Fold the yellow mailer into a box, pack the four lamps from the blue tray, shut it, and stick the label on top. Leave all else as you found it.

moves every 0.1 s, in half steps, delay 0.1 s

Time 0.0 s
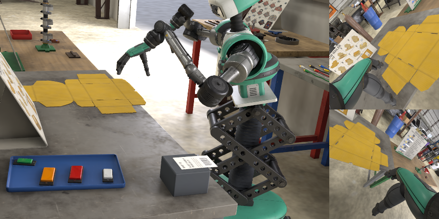C520 R504633831500600500400500502096t515488623i521606624m504606625r487607622l472604602e548619906 L478636725501600500600499499096t515512623i521394624m504394625r488393622l472396602e555634678

hold
R502490499e497506495 L502490499
R503474501e495510484 L503472501e499490510
R503460501499500503500e498506478 L503458501499500503500e499480517
R503460501e503502477 L503460501e503476517
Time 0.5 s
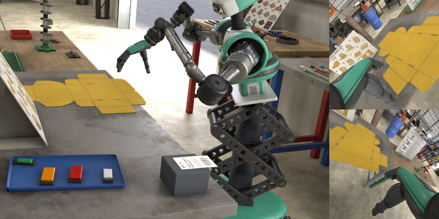C520 R504628831499600500400499502096t515488623i521606624m504606625r487607622l472604602e547621903 L478631725500600500600500499096t515512623i521394624m504394625r488393622l472396602e555632680

R500472500500500500500e502506476 L500474500500500500500e503480517
R497492499501500497500e498520478 L497494499501500497500e499498514
Re495520484 Le498506508
R497504499
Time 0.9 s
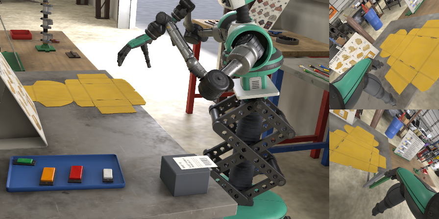C520 R505625831500600500400500502096t515488623i521606624m504606625r487607622l472604602e547623899 L478628725501600500600499498096t515512623i521394624m504394625r488393622l472396602e555630683

hold
hold
hold
B503504505
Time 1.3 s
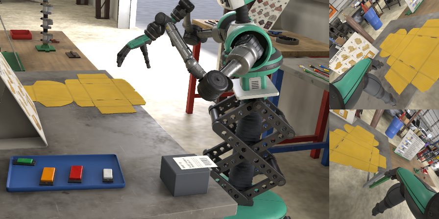C520 R504625831500600500400500502096t515488623i521606624m504606625r487607622l472604602e547624899 L478628725501600500600499499096t515512623i521394624m504394625r488393622l472396602e555630683

B509511514
B516520523
B522528532
B528536541
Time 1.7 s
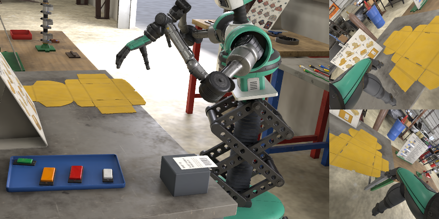C520 R496625816500600500400500495096t515488623i521606624m504606625r487607622l472604602e534624887 L476628710501600500600499505096t515512623i521394624m504394625r488393622l472396602e556630671

B531541547
B533544551
B534545552
B534544552
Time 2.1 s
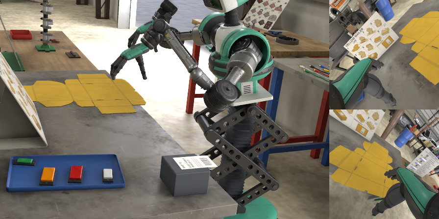C520 R480625780500600500402500481096t515488623i521606624m504606625r487607622l472604602e507624855 L476628671501600500598499520096t515512623i521394624m504394625r488393622l472396602e561630645

B532542549
B529538544
B524532536
B519524528
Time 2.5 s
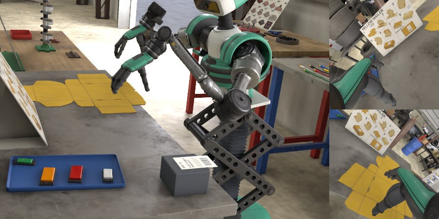C520 R471625745500600501405501468096t515488623i521606624m504606625r487607622l472604602e488624824 L481629637501600501595499532096t515512623i521394624m504394625r488393622l472396602e569630623

B512515518
hold
hold
hold
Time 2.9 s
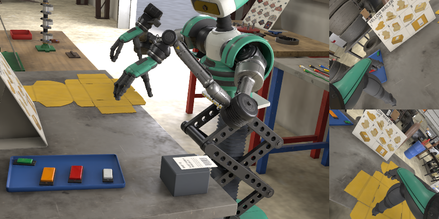C520 R469625737500600500406500465096t515488623i521606624m504606625r487607622l472604602e484624816 L483628630501600501594499535096t515512623i521394624m504394625r488393622l472396602e571630618

hold
hold
hold
hold
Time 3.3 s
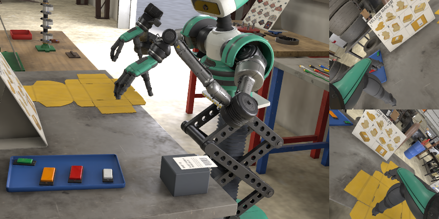C520 R469625737500600500406500465096t515488623i521606624m504606625r487607622l472604602e484624817 L483628630501600501594499535096t515512623i521394624m504394625r488393622l472396602e571630618

hold
R475518501498486501500e516492539 L504514542501512502500
R449538500497470502500e533494567 L508530579500526504500
R439546504495464503500e539504565 L510536599500532504500
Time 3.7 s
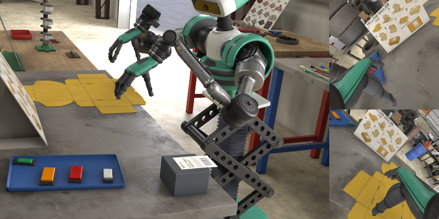C520 R464629737500600500411500455096t515488623i521606624m504606625r487607622l472604602e487623823 L484631638499600501596501527096t515512623i521394624m504394625r488393622l472396602e572633619

R441546507494464506500e539520549 L509534600499532503500
R449546508492466507500 L504534596502532503500
R458548509493466504500 L498536594502532503500
R464548510493466504500 L492536596502532503500
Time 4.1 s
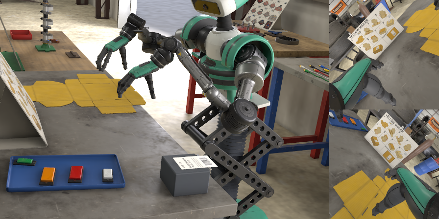C520 R453639739498600495425495434096t515488623i521606624m504606625r487607622l472604602e494626832 L485639659497600501600503503096t515512623i521394624m504394625r488393622l472396602e571638622

R463550513494464506500 L488534596502532503500
R459550513494464506500 L488534596502532503500
R456550512494466506500 L490536597500532504500
R454548509493466504500 L497536595501532506500
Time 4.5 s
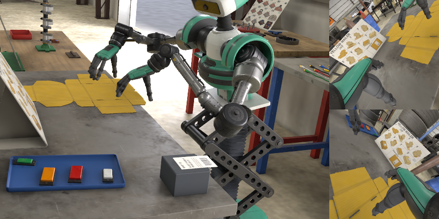C520 R445650741496599491446490417096t515488623i521606624m504606625r487607622l472604602e499627837 L482647680495600503598506479096t515512623i521394624m504394625r488393622l472396602e565644628

R453548507495466503500 L501536595503530505500
R453548507496466505500 L505536595502530503500
R453548507496466505500 L508536595502530503500
R453548507494464506500 L513534595500530504500
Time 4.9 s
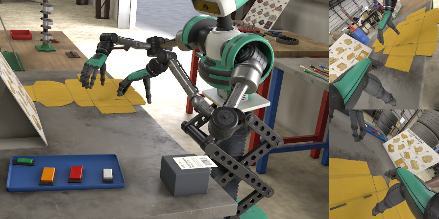C520 R435660743497599486469486406096t515488623i521606624m504606625r487607622l472604602e497632832 L483655701493600505590509458096t515512623i521394624m504394625r488393622l472396602e560650635

R456544508496466505500 L520534595500530504500
R473526505498480504500 L528532593502530503500
R491508501 L534530592502530503500
L538530591502530503500
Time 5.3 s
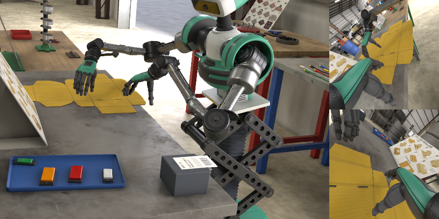C520 R428666743498599483485483403096t515488623i521606624m504606625r487607622l472604602e495636826 L489662721491599507578511439096t515512623i521394624m504394625r488393622l472396602e557655642

L536528583503526505500
L522518552502516503500
hold
hold
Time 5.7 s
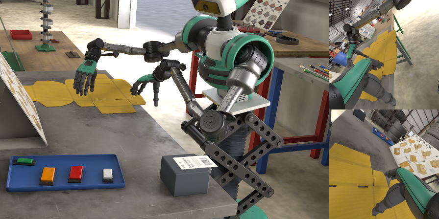C520 R428666743497599483485483403096t515488623i521606624m504606625r487607622l472604602e495636827 L494666733490599509569514429096t515512623i521394624m504394625r488393622l472396602e556657647

hold
hold
hold
Lt505497501i500497499m500499500
Lt534476502i501487494m500492499r500497499
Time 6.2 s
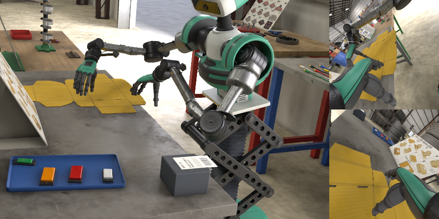C520 R428666743497599484485483403096t515488623i521606624m504606625r487607622l472604602e495636827 L494666733490599510569514429096t516511623i521394624m504394625r488393622l472396602e556657647

Lt557446489i503478488m500478495r499488496l498496497
Lt553420469i505468477m500465486r497476488l494493495
Lt515412454i505475479m500468484r496473484l491487489
Lt485434461i503485486m500480486r497481487l490484486
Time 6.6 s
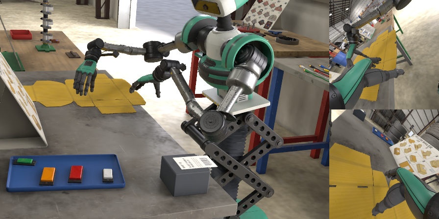C520 R428666743497599484485483403096t515488623i521606624m504606625r487607622l472604602e495636827 L494666733490599510569514429057t580433596i526363604m504359613r485370611l467391599e556657647

Lm500490491r498488490l494489489
Lt487488493i500499498m501497496
Lt495502505i501504504m500518512r500507505l499499499
Lt493511513i502514512m501575517r502550520l502522512
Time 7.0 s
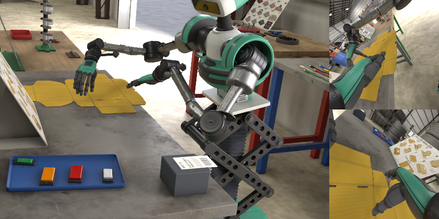C520 R428666743497599484485483403096t515488623i521606624m504606625r487607622l472604602e495636827 L494666733490599510569514429026t558399577i526362603m504354609r483361603l462382591e556657647

Lt485517516i503519514m501605481r506593498l510564507
Lt478517512i502522513m501583445r507590452l516579475
Lt482512506i501514507m501536446r504552442l512554454
Lt489506502i500506502m500505474l507517458
